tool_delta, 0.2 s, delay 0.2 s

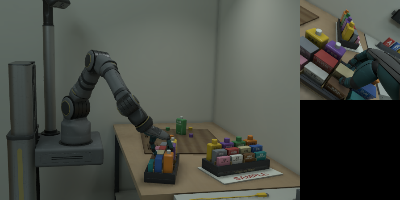R 48 391 1247, 5 97 25, 99 -2 -15, 24, tips 13 20 105, 18 57 105, 3 58 105. Base. Camera 470, 0 16 99, 100 -2 0

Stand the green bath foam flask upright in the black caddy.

R500500500500500500517t500492500i500509500m500509500 B500500500
